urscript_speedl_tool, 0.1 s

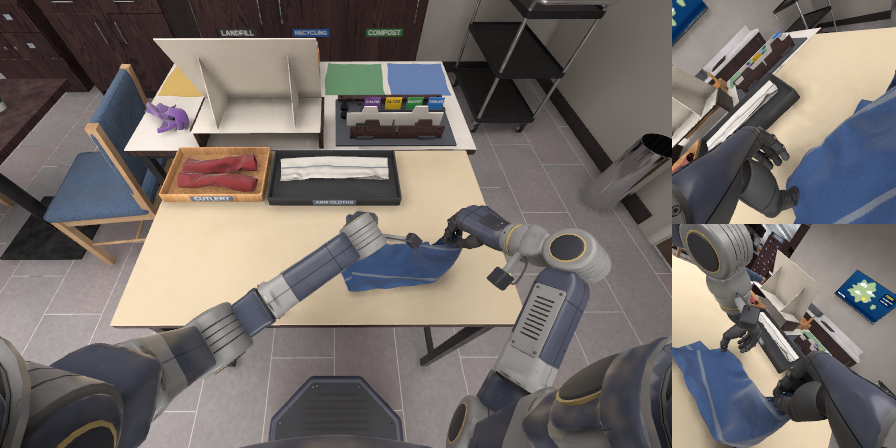R 254 553 329, -13 97 22, -52 -26 82, 0, tips 15 41 125, 22 51 126, 4 50 126, -13 47 122, -27 49 109. L 78 663 384, -1 100 -2, -14 -2 -99, 38, tips 15 -20 124, 21 -74 125, 4 -74 125, -13 -74 122, -28 -76 109. Base. Head 0 56. Camera 707, 0 83 56, 100 0 0

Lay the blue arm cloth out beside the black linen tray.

speedl(in_tool([0.000, 0.000, 0.000, 0.00, 0.00, 0.00]), a=5) # right
rq_move(255) # right
set_thumb([0.000, 0.000, 0.000]) # right
set_index([0.000, 0.000, 0.000]) # right
set_middle([0.000, 0.000, 0.000]) # right
set_ring([0.000, 0.000, 0.000]) # right
set_little([0.000, 0.000, 0.000]) # right
speedl(in_tool([0.000, 0.000, 0.000, 0.00, 0.00, 0.00]), a=5) # left
rq_move(153) # left
set_thumb([0.000, 0.000, 0.000]) # left
set_index([0.000, 0.000, 0.000]) # left
set_middle([0.000, 0.000, 0.000]) # left
set_ring([0.000, 0.000, 0.000]) # left
set_little([0.000, 0.000, 0.000]) # left
set_base([0.000, 0.000, 0.00])
set_head([0.00, 0.00])
